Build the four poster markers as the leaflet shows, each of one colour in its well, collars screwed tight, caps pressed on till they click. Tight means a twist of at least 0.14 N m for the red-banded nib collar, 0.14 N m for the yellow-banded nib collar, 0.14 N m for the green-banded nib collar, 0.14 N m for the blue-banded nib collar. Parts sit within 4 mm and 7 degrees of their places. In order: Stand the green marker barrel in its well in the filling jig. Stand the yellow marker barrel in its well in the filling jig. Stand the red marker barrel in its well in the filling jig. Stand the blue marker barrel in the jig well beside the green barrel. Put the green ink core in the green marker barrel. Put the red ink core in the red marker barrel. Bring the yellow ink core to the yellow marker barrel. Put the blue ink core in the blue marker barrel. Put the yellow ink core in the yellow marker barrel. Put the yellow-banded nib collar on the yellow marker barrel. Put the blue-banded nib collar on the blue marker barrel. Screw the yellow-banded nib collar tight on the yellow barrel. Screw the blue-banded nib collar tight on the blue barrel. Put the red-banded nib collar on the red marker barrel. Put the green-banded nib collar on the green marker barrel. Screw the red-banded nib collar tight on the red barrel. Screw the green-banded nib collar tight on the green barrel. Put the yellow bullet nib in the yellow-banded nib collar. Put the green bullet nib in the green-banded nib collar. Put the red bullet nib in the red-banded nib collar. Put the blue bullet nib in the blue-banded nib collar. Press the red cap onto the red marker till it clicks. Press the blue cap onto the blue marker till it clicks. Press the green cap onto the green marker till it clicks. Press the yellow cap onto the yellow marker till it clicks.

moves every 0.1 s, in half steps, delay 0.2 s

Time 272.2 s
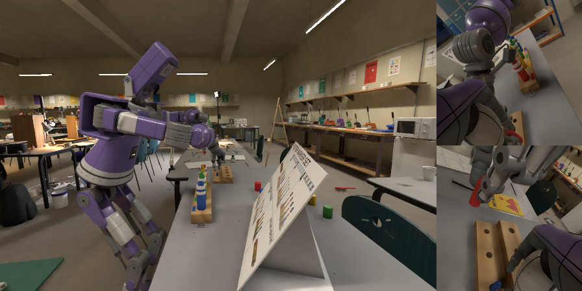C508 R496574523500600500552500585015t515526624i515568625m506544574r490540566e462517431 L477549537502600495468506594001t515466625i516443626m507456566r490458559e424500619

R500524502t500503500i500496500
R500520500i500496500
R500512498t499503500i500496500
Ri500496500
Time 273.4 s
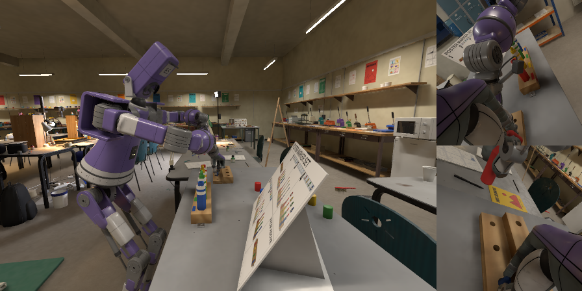C508 R496581523500600500552500585003t515533625i516558626m506544574r490540566e461521432 L477549537502600495468505594001t515466625i516443626m507456566r490458559e424500619

R499448484502506500500t500507498i501492498e502468477
R495432456500512500500m500500497r500500497e496456452
R490428427500516498500m500500497r500500497e486456427 L499500496
R488432405500518498500m500500497 L500494476
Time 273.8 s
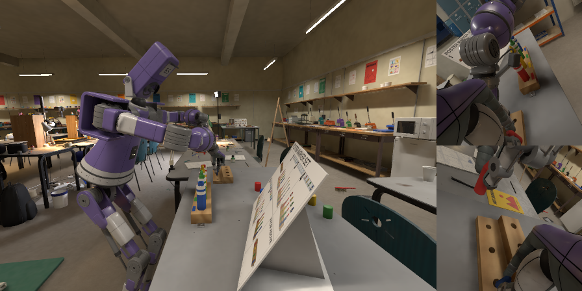C508 R496575522500600500554500584002t515534624i516557626m506544571r490540563e461518430 L477549537502600495468506594001t515466625i516443626m507456566r490458559e424500619

R489438394500518500500 L502484449
R488444389500518500500t501507498m500500498r500501499 L503470422
R488448389500518500500e444466408 L504462404e595488460
R488452389500518502500e439466415 L505460396e600480445
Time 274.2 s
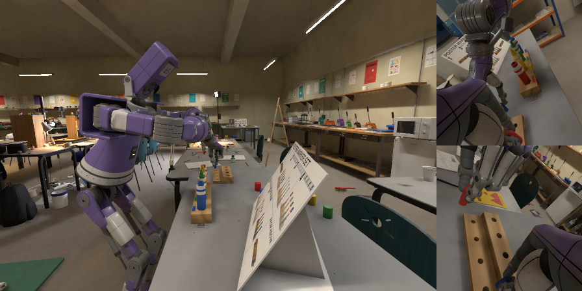C508 R494561503502600501564498577002t515534624i516557626m507544568r490540560e456510412 L477547531502600495468505594001t515466625i516443626m507456566r490458559e428500618

R487454387500518502500e429470416 L506460391500502498500
R485458385500518500500e420474420 L504466390
R485460387500518500500e415478429 L504472392
R487462385500518500500e411480438 L506478388
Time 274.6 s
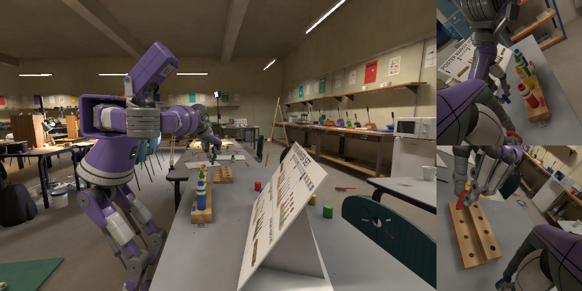C508 R491550479502600501574498567001t515534624i516557626m507544567r490541560e442503393 L479539509502600495468505595001t515466625i516443626m507456566r490458559e450496606

R487466385500520500500 L506488388
R487468383500520500500 L505506394
R486472381500520500500 L503526410
R486476381502520500500 L501542447
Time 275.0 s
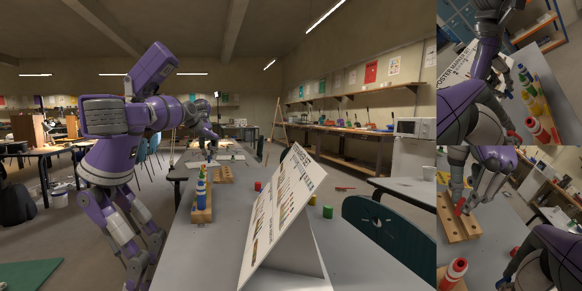C508 R488542454503600501583496556001t515534624i516557626m507544567r490541560e422499379 L480534485502600495469505595001t515466625i516443626m507456566r490458559e469491586

R486482381502520500500 L501546482
R487496387500522500500 L502528500
R489514398500522500500
R493532432500516500500
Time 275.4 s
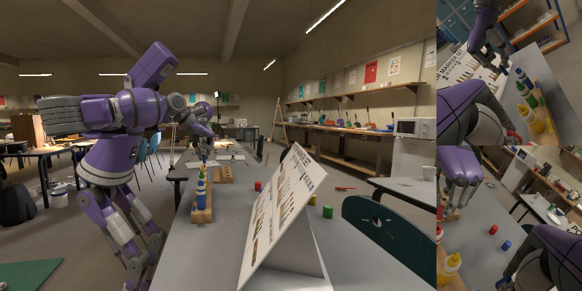C508 R485537428504600502590495543001t515534624i516557626m507544567r490541560e402498372 L480542472502600495468505595001t515466625i516443626m507456566r490458559e475495573

R495542472
R499530494500502500500
hold
hold
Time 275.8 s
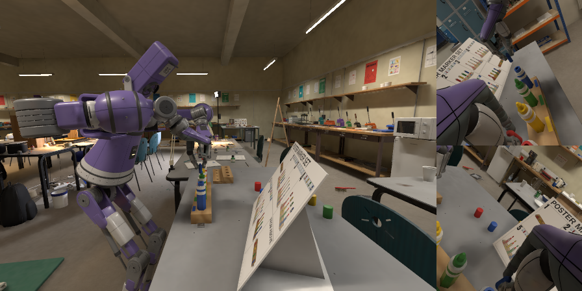C508 R483542413505600502594495533001t515534624i516557626m507544567r490541560e392499370 L480543472502600495468506595001t515466625i516443626m507456566r490458559e475496573

hold
R502504500498500502500 L500506500500500502500
R502510502497500505500 L502512500501500504500
R502514502497500507500 L504516499501500504500
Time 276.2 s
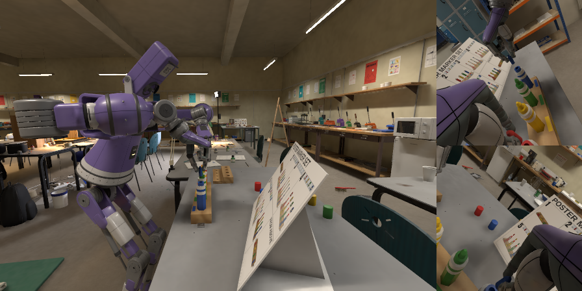C508 R483544413504600502595495532001t515534624i516557626m507544567r490541560e392500370 L480543473502600495468506595001t515466625i516443626m507456566r490458559e475496573

R502516502497500507500 L502518500501500504500
R500518502 L500520500
R498518500 L500520502e500504500
R498516500 L500518502
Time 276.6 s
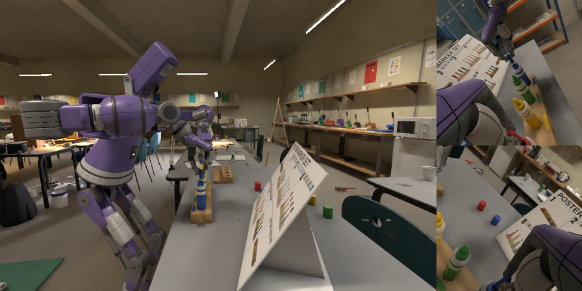C508 R484547413500600500595500532001t515534624i516557626m507544567r490541560e394500371 L481547472499600495468504595001t515466625i516443626m507456566r490458559e475498573

R500512500 L500512500
hold
hold
R500500500t501506499m500500499r500500499 L500500500
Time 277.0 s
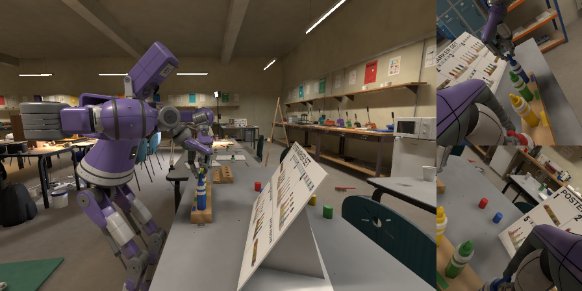C508 R483550413500600500595500532001t515534624i516557626m507544567r490541560e394501371 L481550473499600495468504595001t515466625i516443626m507456566r490458559e475499573

hold
L500502500
R500506500 L500506500
R500510500 L500510500
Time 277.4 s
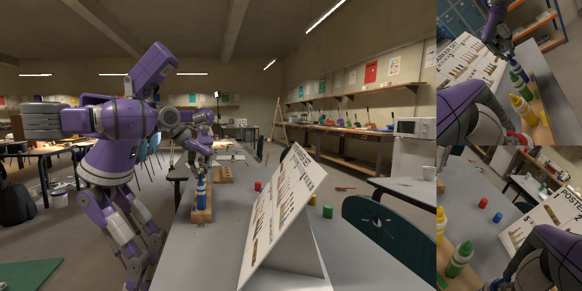C508 R483550413500600500595500532002t515534625i516557626m507544566r490541559e394501371 L481550473499600495468504595001t515466625i516443626m507456566r490458559e475499573

R500512500 L500512500
R500512500 L500512500
R500508500
hold
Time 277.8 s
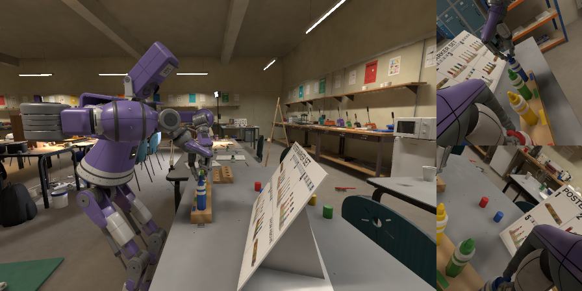C508 R483552413500600500595500532002t515534625i516557626m507544566r490541559e394501371 L481552473499600495468504595001t515466625i516443626m507456566r490458559e475501573

hold
Rt500505499i501494498 Lt501495499i501506498
Rt500502500i500498500 Lt500498500i500502500
Rt500499500i500501500 Lt500501500i500499500
Rt500499500i500501500 Lt500501500i500499500
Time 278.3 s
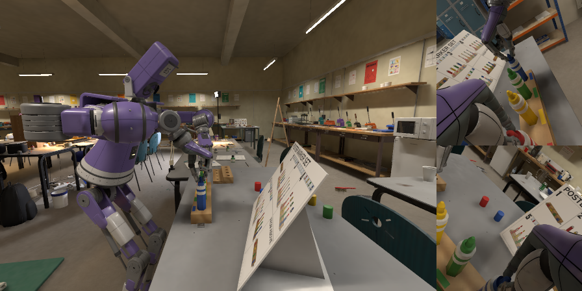C508 R483553413500600500595500532002t515534625i516556626m507544566r490541559e394502371 L481553473499600495468504595001t515466625i516443626m507456566r490458559e475501573

Rt500498500i500502500 Lt500502500i500498500
Rt500498500i499503500 Lt500502500i499497500
Rt500495499i499507499m500500501r500500501 Lt500505499i499493499m500500501r500500501
Rt500491499i499511499m500499503r500499504 Lt500510499i499489499m500500502r500501504
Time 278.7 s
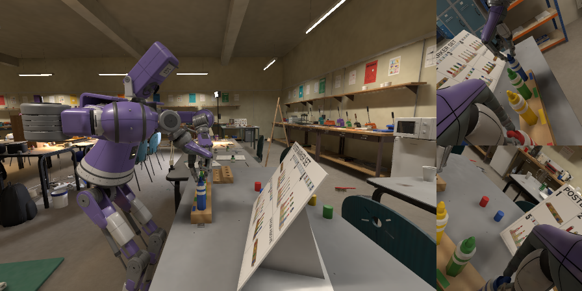C508 R483553413500600500595500532004t515532625i516558626m507544566r490541559e394502371 L481553473499600495468504595004t515468625i516442626m507456566r490458559e475501573

Rt500487499i499515499m500499504r500499505 Lt501514500i500486500r500501505
Rt500488500i500513500m500499504r500499505 Lt500512500i500488500m499500502r500501505
Rt500494500m500499503 Lt500506500m499500502r500501503
Rt500498500m500500504r500500502 Lm500500505
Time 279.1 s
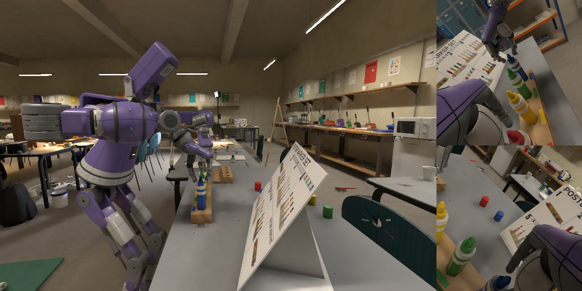C508 R483553413500600500595500532019t515523624i515570625m507543569r490540562e394502371 L481553473499600495468504595019t515478624i515430626m507456568r490459563e475501573

Lm500501505r500500501
hold
hold
hold
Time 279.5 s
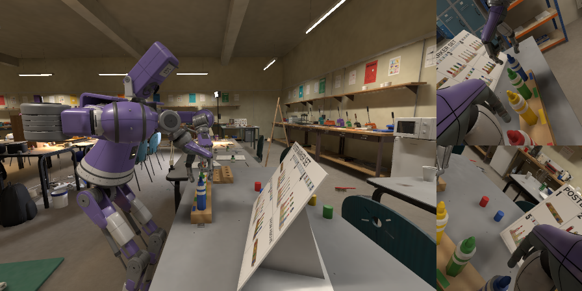C508 R483553413500600500595500532029t515517624i515577625m507543574r490540566e394502371 L481553473499600495468504595029t515484624i515423625m506456573r490460566e475501573

R500496500e502490500 L500496500
R500480500 L500478500
R504462501 L504458501500498500500
R522456513500504500500 L529452501502488502500
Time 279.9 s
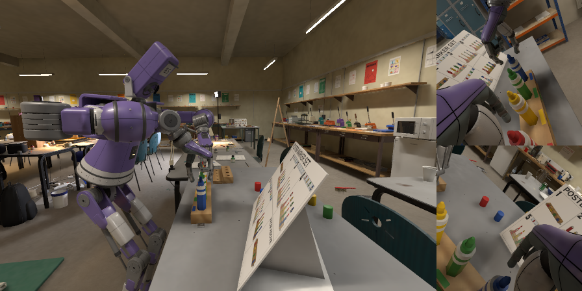C508 R484552413500600500595500532029t515517624i515577625m507543574r490540566e394501371 L481552473499600495468504595028t515484624i515423625m506457574r490460566e475501573

R546462523500508500500 L557460501502478502500
R566490532500508502500 L584488502502470502500e504486489
R571518535500508502500 L600520506502468500500e506502485
R560530531500508500500 L608536504502466500500e509516478
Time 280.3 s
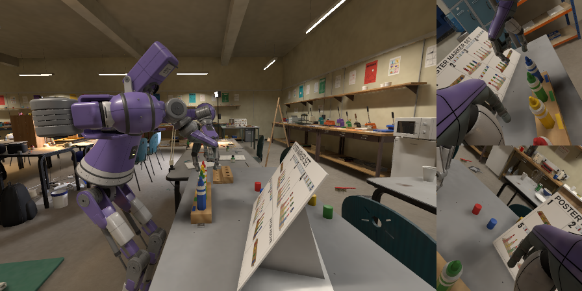C508 R490543416500600500596500529029t515517624i515577625m507543574r490540566e400499371 L489543473499600496458503591028t515484624i515423625m506457574r490460566e476496572

R540526520 L606544505502466500500e510522474
R518516509500502498500 L604552505502468500500e511524468
L604554505502470498500
R500500500 L600560504502468498500
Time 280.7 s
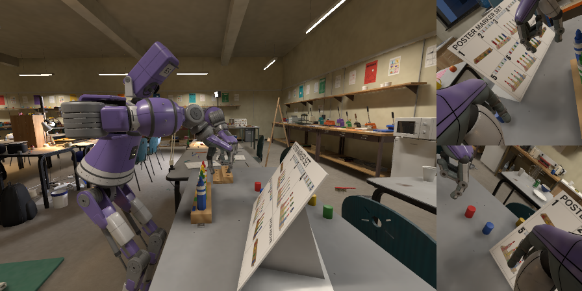C508 R501549422499600500597501525029t515517624i515577625m507543574r490540566e414501375 L512551474498600498436501577028t515484624i515423625m506457574r490460566e477498568

L596562504504470497500
L590564503504472497500
L584564504502476498500e505532442
L565554503502484498500e502524451
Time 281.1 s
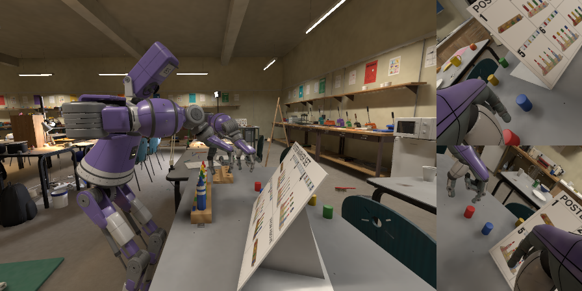C508 R502549422500600500597500524029t515517624i515577625m507543574r490540566e415501375 L533563475499600500421499561028t515484624i515423625m506457574r490460566e480505558

L543536501502490498500
L520522501
L508506499
hold
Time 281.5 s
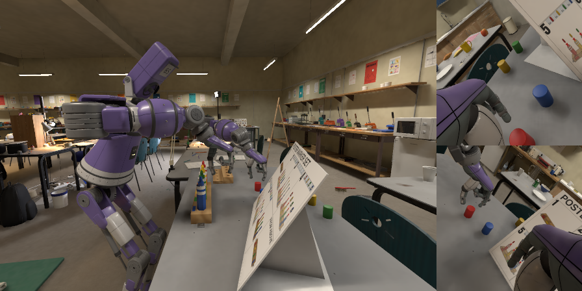C508 R502549422500600500597500524029t515517624i515577625m507543574r490540566e415501375 L546573476499600501415498552028t515484624i515423625m506457574r490459566e480510547

hold
L500510500498500498500
L500518500
L500526500
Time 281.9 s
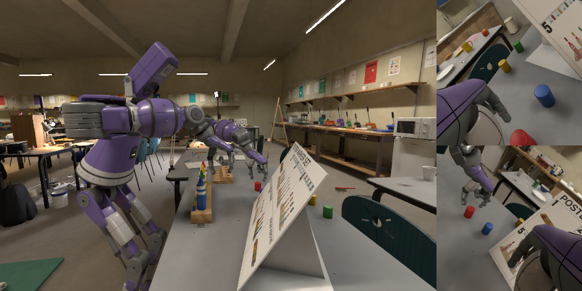C508 R502549422500600500597500524029t515517624i515577625m507543574r490540566e415501375 L546574476500600500415499552028t515484624i515423625m506457574r490460566e480511546

L500530500500500498500t500497500i500503500
L500528498t500495500i500505500
L500522498t500495500i500505500
L500512500t500496500i500505500
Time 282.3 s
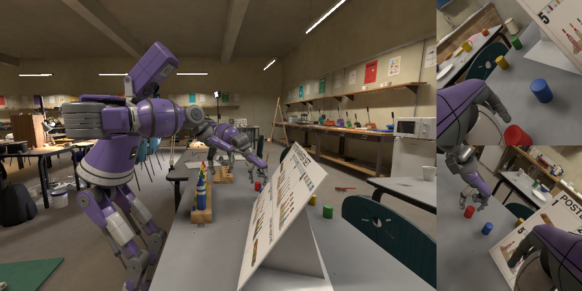C508 R502549422500600500597500524029t515517624i515577625m507543574r490540566e415501375 L546580476501600500414501552026t515482624i515425626m506457574r490459566e480514546

Lt500496500i500505500
Lt500496500i500506500
Lt500496500i500506500
Lt500496500i500506500
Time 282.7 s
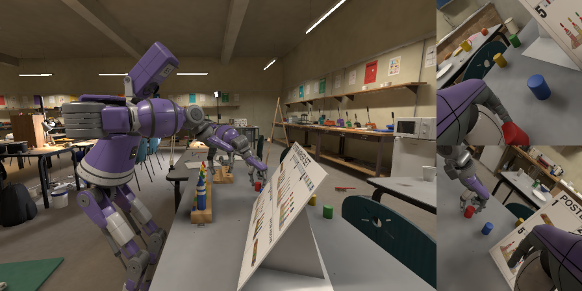C508 R502549422500600500597500524029t515517624i515577625m507543574r490540566e415501375 L546582476501600500414501552018t515477624i515431626m506457574r490460566e480516546

Lt500497499i500504499
Lt501490498i501510497m500500498r500500498
Lt501484496i502516495m500500497r500500497
L500494500t502482495i503516494m500500497r500500497
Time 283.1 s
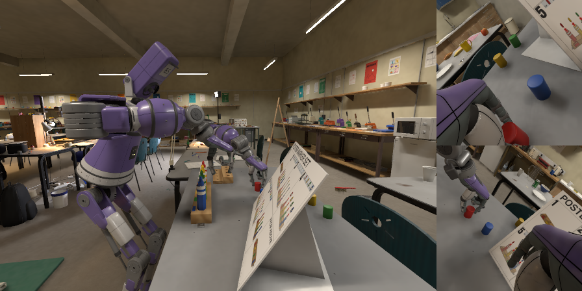C508 R502549422500600500597500524029t515517624i515577625m507543574r490540566e415501375 L546582476501600499414501552015t515476624i515434626m506457574r490459566e480516546

L494470499500504500500t502481495i503517495m500500497r500500497
L482442499500510500500m500500497r500500497
L457418499500518500500t501482495m500500497r500500497e504452546
R503502504 L433410497500524500500m500500497r500500497e499444557
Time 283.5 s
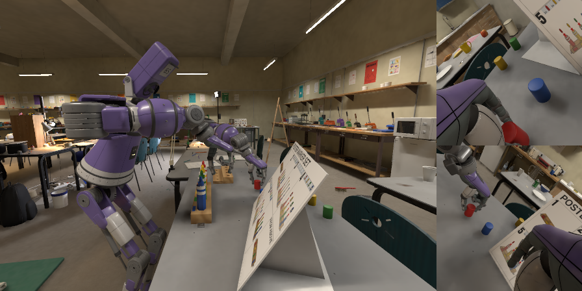C508 R502549422500600500597500524029t515517624i515577625m507543574r490540566e415501375 L545577475501600499416501554013t515474624i516435625m506457570r490459562e480515547

R521508515 L412408496500528502500e496446560
R543516529500502500500 L402414496500532502500i502518494m500500497r500499497e491454558
R568520543500504500500 L396424495500532502500e491460546
R584522557500506500500 L391430494500534502500e489464542
